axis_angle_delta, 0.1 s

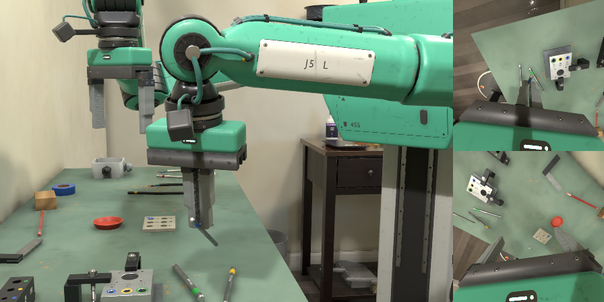R 641 -258 216, 0 0 -100, 0 -100 0, 110. L 718 -14 120, -14 -7 -99, 39 -92 1, 5. Camera 1164 387 299, -77 -62 -16, -63 78 0

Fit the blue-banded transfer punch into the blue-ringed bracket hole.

right position: 0.0 0.0 0.0; rotation: -0.58 -0.81 -0.10 0.1
left position: 2.6 -2.6 2.0; rotation: 0.31 -0.87 -0.39 17.8; gripper: 0.0
